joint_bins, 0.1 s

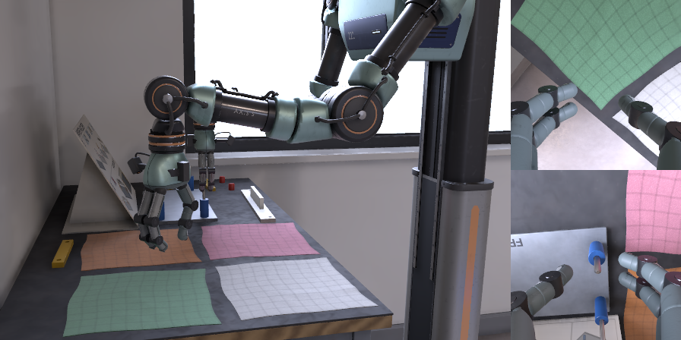R joints 6 10 98 11 -104 -89, 450 -287 108, 0 2 -100, 0 100 2, 48, tips 0 -33 146, 12 32 147, -12 32 147. L joints 30 3 71 2 -101 43, 575 260 139, 0 0 -100, -73 -69 0, 43, tips 0 33 145, 12 -27 146, -12 -27 146. Torso joints 856. Base. Camera 619 1135 426, -21 -96 -19, -98 21 1

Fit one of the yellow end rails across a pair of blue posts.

129 128 132 129 123 129 99 128 128 128 128 128 128 128 128 128 126 133 126 134 131 114 88 128 135 130 128 121 129 128 121 129 128 128 128 128
